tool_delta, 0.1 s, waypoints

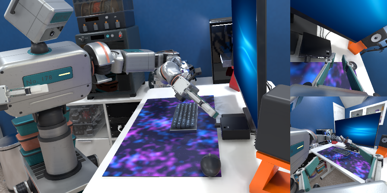R -383 216 965, 87 7 49, 50 -17 -85, 144. L 203 395 1001, 53 50 -69, -46 -51 -72, 28. Camera 504, -4 29 96, 99 12 0

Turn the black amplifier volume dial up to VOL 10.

R500500500 L487465472536494504500
